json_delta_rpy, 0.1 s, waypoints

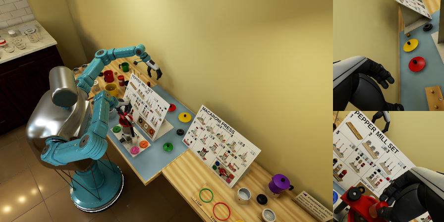R 381 58 263, 0 0 -100, 77 64 0, 10, tips 14 33 124, 24 57 126, 6 60 125. L 541 469 200, -1 0 -100, -94 34 1, 43, tips 15 -18 124, 24 -76 126, 6 -76 125. Base. Camera 634 -768 1199, 0 67 -75, 100 0 0

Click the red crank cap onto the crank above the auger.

{"right": {"position": {"x": -0.4, "y": -0.1, "z": 3.3}, "rotation": {"roll": -0.4, "pitch": 0.0, "yaw": 0.0}, "grip": 0.00, "thumb": {"thumb_x": 2.0, "thumb_y": 18.9, "thumb_z": -6.3}, "index": {"index_x": -2.7, "index_y": -11.8, "index_z": -4.3}, "middle": {"middle_x": -0.5, "middle_y": -8.1, "middle_z": -3.5}}, "left": {"position": {"x": -0.2, "y": -0.1, "z": 1.2}, "rotation": {"roll": -0.1, "pitch": 0.0, "yaw": 0.2}, "grip": 0.46, "thumb": {"thumb_x": 0.1, "thumb_y": 0.5, "thumb_z": 0.0}, "index": {"index_x": 0.0, "index_y": -0.1, "index_z": 0.0}, "middle": {"middle_x": -0.1, "middle_y": -0.4, "middle_z": 0.1}}, "base": {"forward": -0.4, "left": 0.3, "turn_left": 0.0}}
